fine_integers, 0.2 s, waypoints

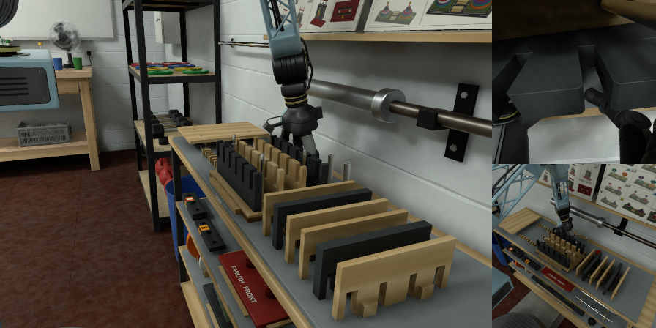R 792 -14 53, 24 -2 -97, 27 96 5, 28, tips 0 -27 176, 30 125 157, 0 25 178, -30 124 157. Camera 180 -798 389, 44 83 -33, 89 -46 1
79181,-1427,5291,3983,28669,173,2784,0,-2662,17594,3034,12480,15684,0,2452,17783,-3034,12449,15662

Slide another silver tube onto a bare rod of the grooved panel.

79035,-1623,4502,3655,29091,243,2803,0,-2678,17590,3034,12508,15657,0,2463,17777,-3034,12455,15655
